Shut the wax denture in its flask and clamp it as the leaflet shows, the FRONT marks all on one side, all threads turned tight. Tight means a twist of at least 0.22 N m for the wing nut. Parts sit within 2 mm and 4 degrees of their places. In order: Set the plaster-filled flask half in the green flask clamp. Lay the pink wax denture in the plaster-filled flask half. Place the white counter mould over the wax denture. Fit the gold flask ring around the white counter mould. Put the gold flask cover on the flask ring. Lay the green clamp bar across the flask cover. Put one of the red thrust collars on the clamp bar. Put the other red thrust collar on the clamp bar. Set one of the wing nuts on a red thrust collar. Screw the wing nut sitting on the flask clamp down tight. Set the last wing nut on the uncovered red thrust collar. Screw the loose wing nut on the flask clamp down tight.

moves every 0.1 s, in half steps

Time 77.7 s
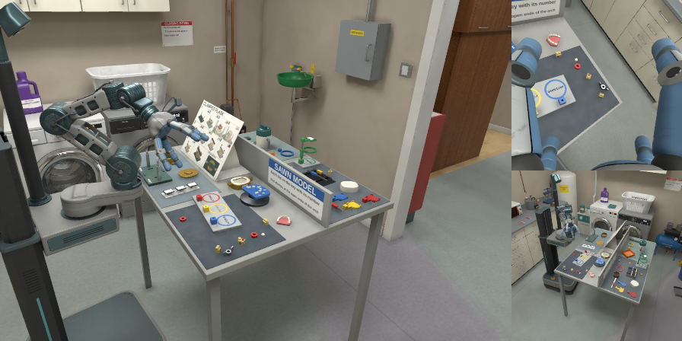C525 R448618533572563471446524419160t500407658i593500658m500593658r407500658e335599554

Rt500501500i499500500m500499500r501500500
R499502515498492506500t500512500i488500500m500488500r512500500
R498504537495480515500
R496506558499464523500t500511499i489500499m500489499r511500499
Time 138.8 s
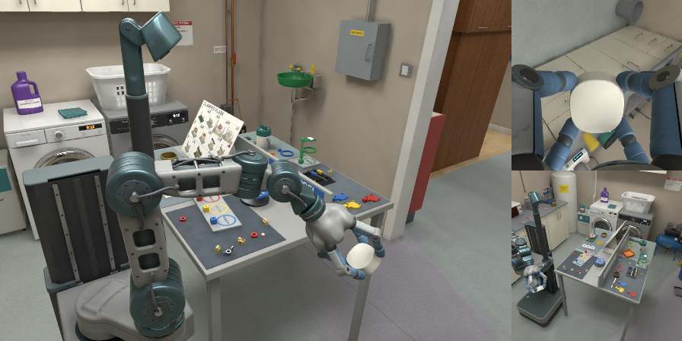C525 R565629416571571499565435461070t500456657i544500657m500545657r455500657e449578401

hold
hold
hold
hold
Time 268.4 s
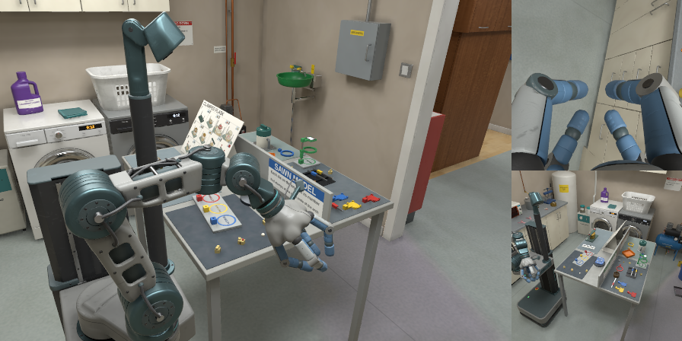C525 R540629415564577497510488401036t500472658i528500657m500528658r473500657e435581387

R500500502 B517500534
B519501540
B522501545
B525501550
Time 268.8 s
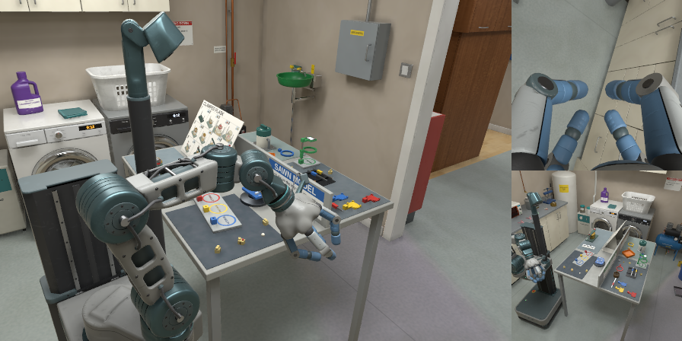C525 R546629424564577505522488403036t500472658i528500657m500528658r473500657e445581384

B528501554
R502500501500498500500 B530502560
B532502565
B534502568
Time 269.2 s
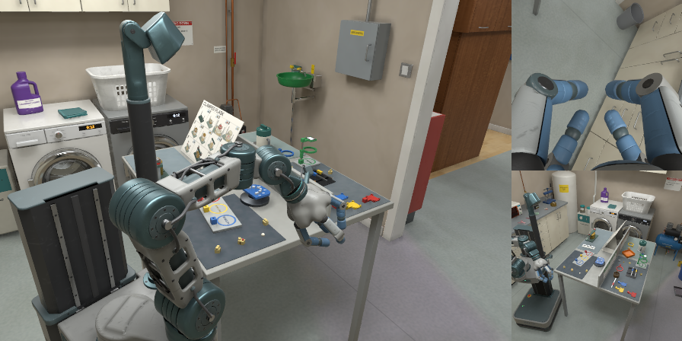C525 R553629439562577517540488409036t500472658i528500657m500528658r473500657e461581381

B536502571
R500500500 B538503575
B539503579
B540503579
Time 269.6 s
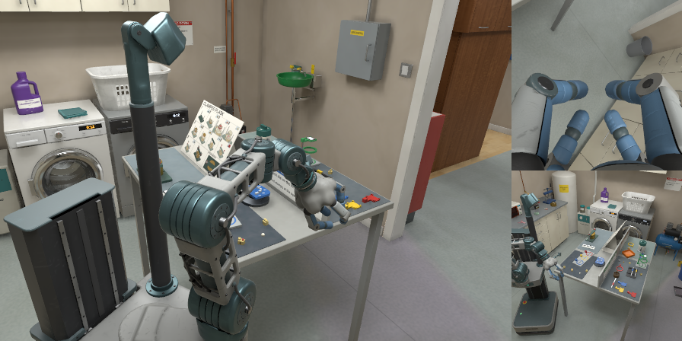C525 R558629461555577532562488422036t500472658i528500657m500528658r473500657e481581381

B541503580
B542503583
B542504584
B542504584
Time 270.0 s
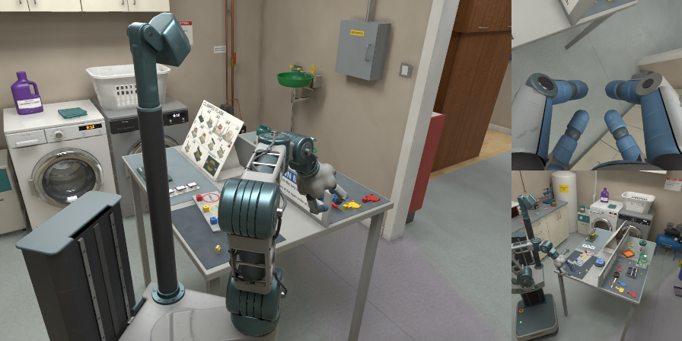C525 R557629484545577545580488441036t500472658i528500657m500528658r473500657e503581387

B542504582
B542504580
B541504579
B540503577
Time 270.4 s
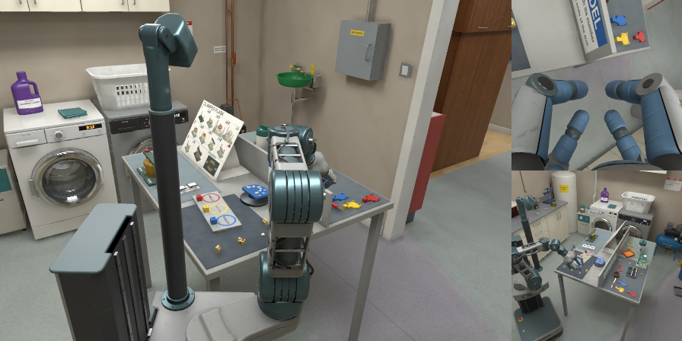C525 R552629503534577554591488460036t500472658i528500657m500528658r473500657e523581398

B538503575
B537503574
B536503571
B534503566
